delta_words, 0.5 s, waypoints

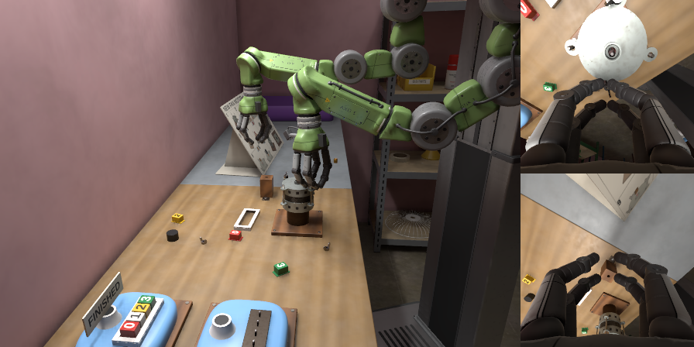R -33 388 1287, 0 100 0, 92 0 38, 20, tips 18 -18 146, 18 18 147, -18 18 146, -18 -18 146. L 125 412 953, 7 99 -8, 76 0 64, 2, tips 18 7 147, 18 -11 147, -18 -8 147, -18 8 147. Base. Camera 563, -1 37 93, 100 4 0

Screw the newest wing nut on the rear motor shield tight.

R right 0 open 1t500500500i500500500m500500500r500500500 L left 7 down 1 near 1 cw 56 close 2t500458463i500556442m500553443r500447442 B500500500
